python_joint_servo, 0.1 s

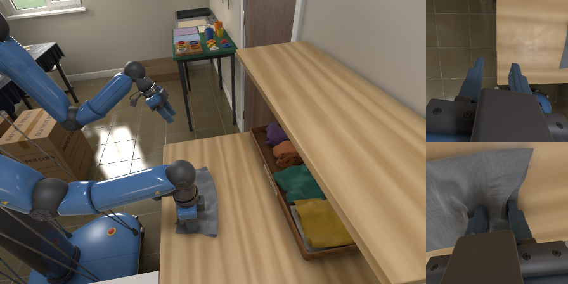R joints -1 25 72 0 -97 6, 588 -205 13, 0 0 -100, -9 -100 0, 34. L joints 4 8 115 6 -99 -12, 544 227 136, 42 -7 -91, -18 -98 0, 39. Torso joints 662. Base. Camera 645 -606 668, 6 76 -65, 99 -14 -8
right.servo_j([-0.020, 0.441, 1.253, 0.003, -1.690, 0.113])
right.gripper.move(0.034)
left.servo_j([0.073, 0.143, 2.016, 0.104, -1.734, -0.214])
left.gripper.move(0.039)
torso.move(0.662)
base.move(0.000, 0.000, 0.000)

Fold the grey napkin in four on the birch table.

right.servo_j([-0.024, 0.439, 1.244, 0.012, -1.679, 0.118])
right.gripper.move(0.025)
left.servo_j([0.073, 0.146, 2.013, 0.104, -1.735, -0.213])
